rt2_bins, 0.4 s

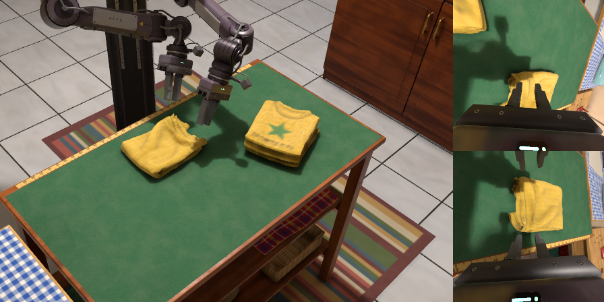R 287 138 86, 61 -15 -78, 53 -65 54, 26. L 419 230 100, 45 -33 -83, 58 -60 55, 26. Base. Camera 1610 131 1121, -72 10 -69, 9 99 6

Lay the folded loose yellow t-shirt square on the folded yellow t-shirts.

0 145 105 134 129 145 151 187 131 127 132 124 144 150 186 128 128 128
